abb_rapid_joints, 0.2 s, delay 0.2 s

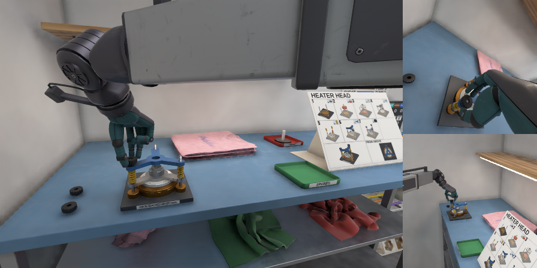R joints -56 87 155 -36 -78 79, 508 510 118, -1 -1 -100, 95 -30 -1, 34, tips 15 23 122, 24 72 123, 7 72 123, -8 30 71, -17 30 64. Torso joints 715. Base. Camera 72 425 291, 95 -18 -26, -18 -98 2
MoveAbsJ [-56.4,86.9,155.0,-35.9,-78.4,78.6], vmax, fine, tool0;
g_MoveTo 33.9;
Set_thumb [14.9,23.2,122.1];
Set_index [23.9,72.3,123.2];
Set_middle [6.6,71.9,122.7];
Set_ring [-8.0,29.8,71.1];
Set_little [-17.5,30.3,64.0];
Set_torso [714.8];
Set_base [0.0,0.0,0.0];

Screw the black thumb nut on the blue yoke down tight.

MoveAbsJ [-49.0,86.4,93.6,-10.6,-50.7,17.7], vmax, fine, tool0;
g_MoveTo 33.1;
Set_thumb [14.6,23.7,122.1];
Set_index [23.9,72.6,123.2];
Set_middle [6.6,71.5,122.7];
Set_ring [-8.6,30.7,77.6];
Set_little [-17.9,31.9,67.5];
